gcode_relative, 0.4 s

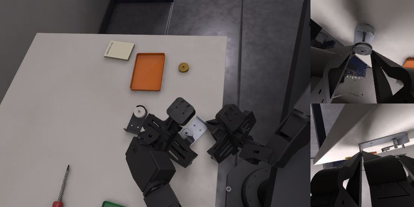R 368 -20 26, 78 -34 -52, 40 91 1, 2. L 414 34 52, -25 -54 -80, 91 -42 0, 35. Camera 320 205 640, 31 -35 -88, -91 -36 -18

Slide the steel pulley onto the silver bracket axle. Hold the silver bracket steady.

T1 G91 G1 X0.0 Y0.0 Z0.0 A0.0 B0.0 C0.0 S0.0
T2 G91 G1 X0.2 Y0.6 Z-1.8 A-0.1 B-0.3 C-0.1 S24.6
